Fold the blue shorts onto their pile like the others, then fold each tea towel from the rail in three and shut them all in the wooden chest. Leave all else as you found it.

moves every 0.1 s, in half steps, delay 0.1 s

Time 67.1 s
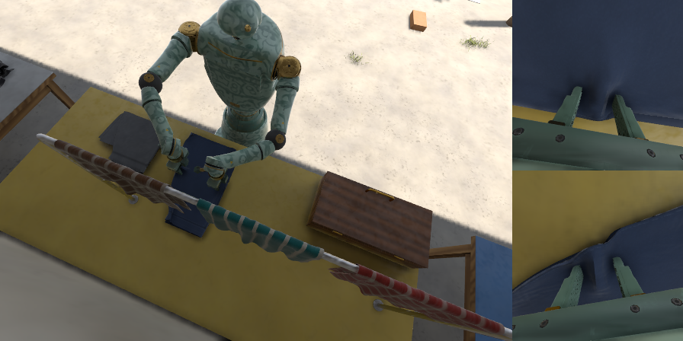C566 R427767366500600500537500593046e402695431 L474766347500600500537500593047e536718383

hold
R500504500500500500495 L500506500500500500495
R500504500
hold
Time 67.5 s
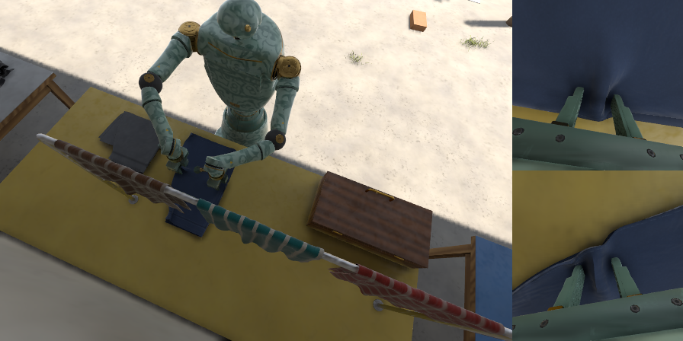C566 R427767366500600500537500593041e402695431 L474766347500600500537500593042e536718383

hold
R500504500500500500495 L501506502500500500494
hold
hold
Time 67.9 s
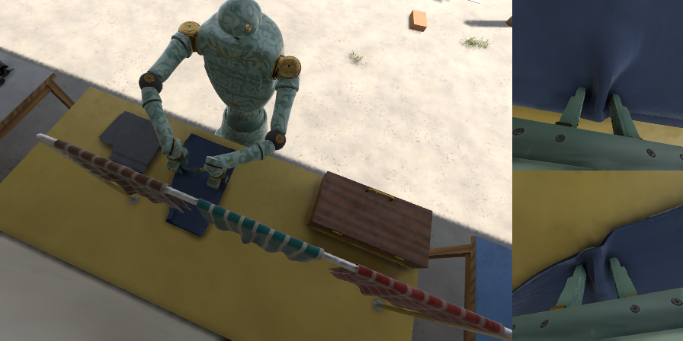C566 R427767366500600500537500593037e402695431 L474766347500600499537501593037e536718383

R500504500500500500495 L501506502502500499495
hold
hold
R500504500500500500495 L502506499500502500495
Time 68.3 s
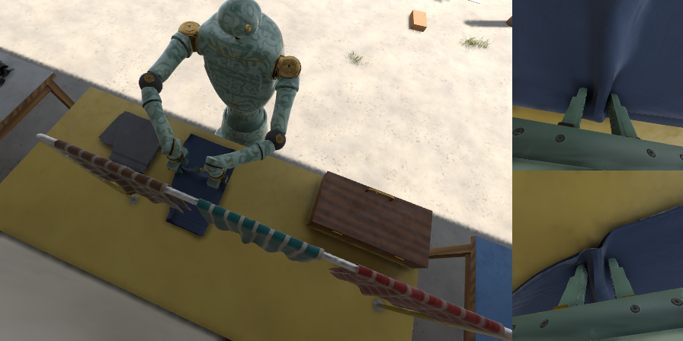C566 R427767366500600500537500593032e402695431 L474766347500600500537500593033e536718382

hold
hold
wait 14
R500504500500500500490 L501506502500500500490
R500504500500500500490 L501506502500500500490
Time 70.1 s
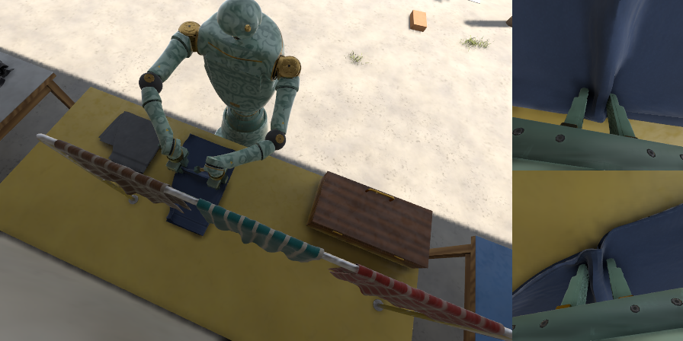C566 R427767366500600500537500593028e402695431 L474766347500600500538500593029e536718383

R500504500500500500490
hold
R498504501500500500494 L502506499502500499492
hold
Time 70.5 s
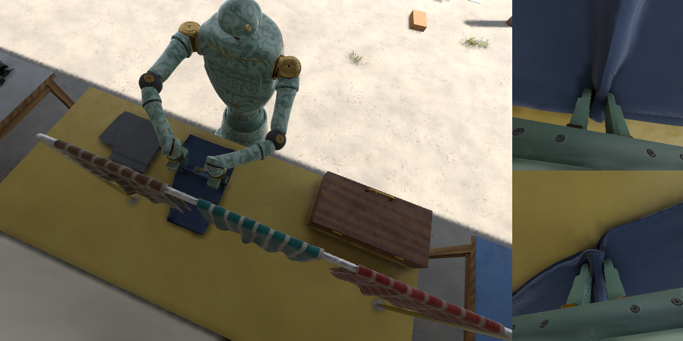C566 R427767366500600500537500593019e402695431 L474766347499600499538501593020e537718383

hold
hold
R500504500500500500493 L501506502499500498493
hold
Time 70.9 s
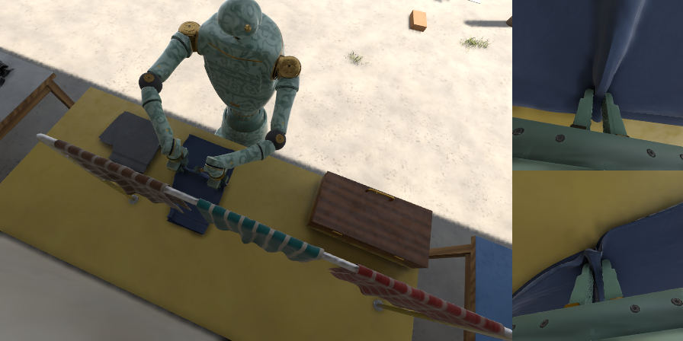C566 R427767366500600500537500593009e402695431 L474766347499600500538500593011e536718383

R500504500500500500495 L500506500500500500494
R500504500500500500495 L500506500500500500494
L500506500500500500495
L500506500502500499495
L500506500502500499495
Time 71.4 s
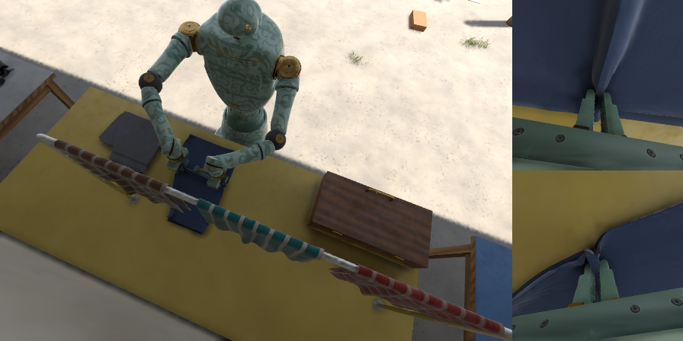C566 R427767366500600500537500593008e402695431 L474766347500600499538501593010e536718382

hold
hold
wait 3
R497496499 L502498499498498501500
R497486499498500501500 L502490499
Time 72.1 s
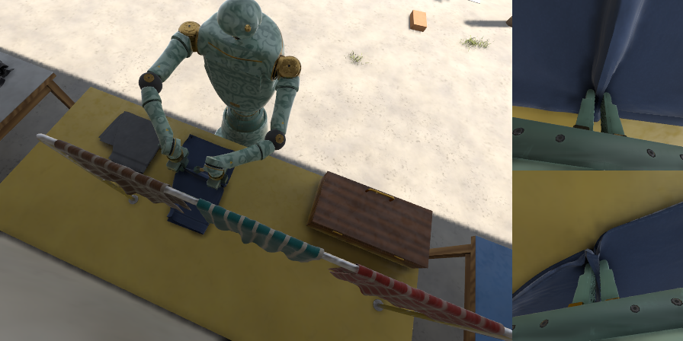C566 R427767366500600500537500593008e402695431 L474766347500600500538500593010e536718383

R499472498495500502500 L500476500496500502500
R500460500493500503500 L500462500495500502500
R500450500493500503500 L500452500493500503500
R500444500493500503500 L499446498491500504500
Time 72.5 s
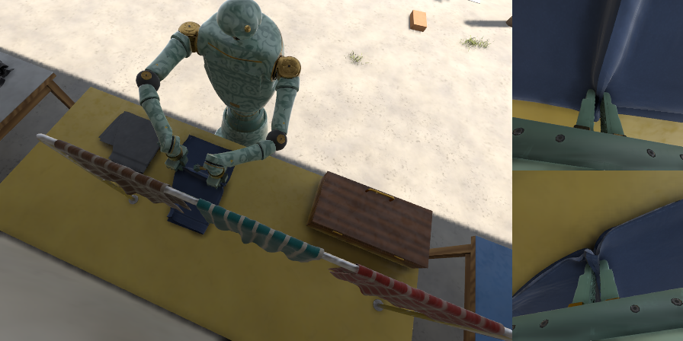C566 R426762366499600497537504593008e400691432 L473762347499600497538503593010e538716382

R499442498493500503500 L499444498491500504500
R500444500493500503500 L499444498493500503500
R500448500493500503500 L500450500495500502500
R500454500495500502500 L499456498494500501500
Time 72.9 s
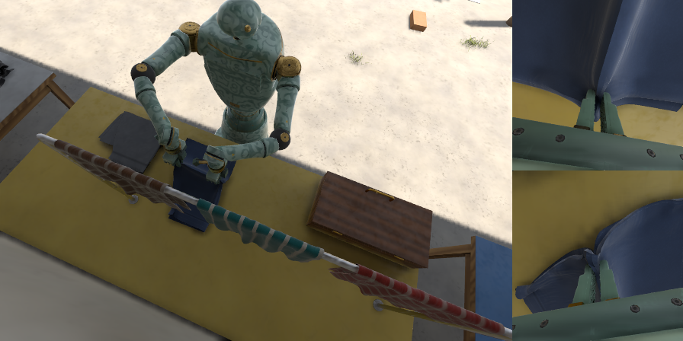C566 R426751365497600491537509592008e397684434 L473750346496600491537510592010e540711380

R500466500495500502500 L500466500495500502500
R500476500 L500474500
L501488502498500501500
hold
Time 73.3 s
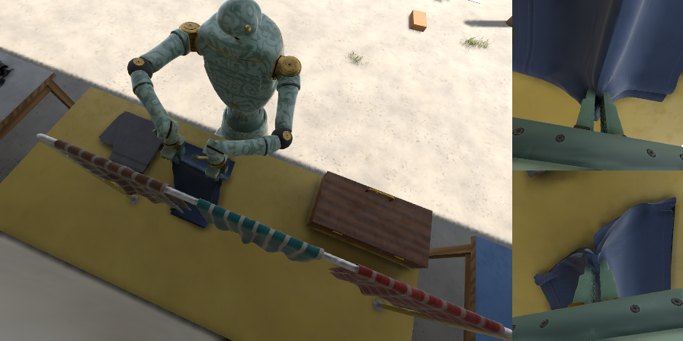C566 R426743365495599487537514592008e396680435 L473743346495599488537513592010e541707379

R499500503
hold
hold
hold
L500498500
